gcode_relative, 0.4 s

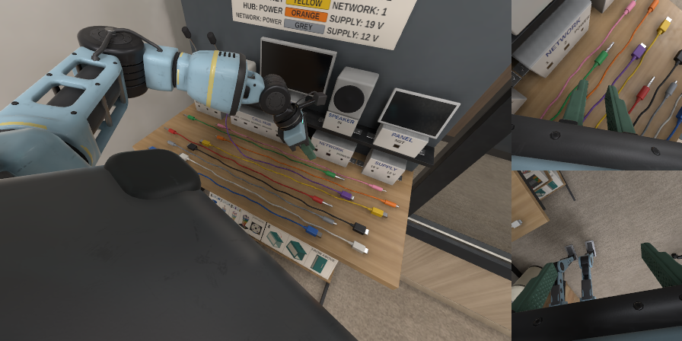R 433 -276 306, 0 0 -100, 0 -100 0, 110. L 586 236 96, 36 -44 -82, -76 -64 1, 24. Base. Head 44 50. Camera 173 54 515, 46 45 -77, 70 -71 0

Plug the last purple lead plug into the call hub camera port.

T2 G91 G1 X5.1 Y-83.1 Z-18.2 A-0.2 B-0.3 C-16.8 S24.0
